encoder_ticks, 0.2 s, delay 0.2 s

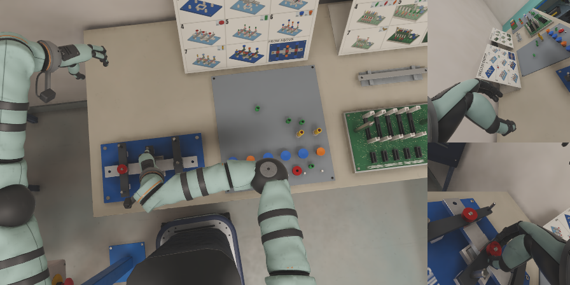R joints 72 22 -79 103 63 -101 121, 433 55 58, -1 1 -100, 99 15 -1, 21, tips 11 23 104, 20 57 105, 5 56 104. L joints 91 31 -43 36 118 -95 -12, 662 123 296, 0 0 -100, -49 87 0, 50, tips 13 -8 105, 20 -71 106, 5 -71 106. Torso joints 298. Base. Camera 308 -125 1042, 17 -2 -99, -15 -99 0
2868,2297,1151,3216,2770,897,3420,21,11,23,104,20,57,105,5,56,104,3084,2404,1560,2454,3393,970,1914,50,13,-8,105,20,-71,106,5,-71,106,298,0,0,2048

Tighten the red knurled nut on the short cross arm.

2879,2210,1158,3140,2904,652,3743,6,16,37,101,19,49,103,5,51,102,3083,2403,1560,2452,3393,971,1911,50,13,-8,105,20,-71,105,5,-71,106,299,0,0,2048
